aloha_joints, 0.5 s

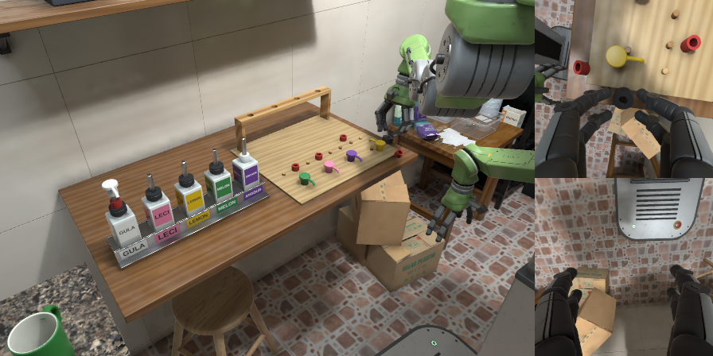R joints -3 -52 51 71 156 82 70, 252 -189 713, 0 0 -100, 0 100 0, 126, tips 18 -74 147, 18 74 147, -18 74 147, -18 -74 147. L joints -43 52 11 29 123 130 7, 515 -149 956, -4 26 -96, 98 21 2, 34, tips 18 25 147, 18 -25 147, -18 -25 147, -18 25 147. Torso joints 790. Base. Camera -244 773 1584, 70 -41 -58, -53 -85 -3
[-0.748, 0.903, 0.186, 0.513, 2.147, 2.270, 0.114, 0.27, 0.018, 0.025, 0.147, 0.018, -0.025, 0.147, -0.018, -0.025, 0.147, -0.018, 0.025, 0.147, -0.059, -0.915, 0.882, 1.247, 2.728, 1.439, 1.217, 1.00, 0.018, -0.074, 0.147, 0.018, 0.074, 0.147, -0.018, 0.074, 0.147, -0.018, -0.074, 0.147, 0.790, 0.000, 0.000, 0.000]

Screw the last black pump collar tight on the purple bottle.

[-0.749, 0.915, 0.146, 0.512, 2.166, 2.228, 0.147, 0.27, 0.018, 0.024, 0.147, 0.018, -0.025, 0.147, -0.018, -0.025, 0.146, -0.018, 0.025, 0.147, -0.059, -0.915, 0.882, 1.247, 2.728, 1.439, 1.216, 1.00, 0.018, -0.074, 0.147, 0.018, 0.074, 0.147, -0.018, 0.074, 0.147, -0.018, -0.074, 0.147, 0.790, 0.000, 0.000, 0.000]
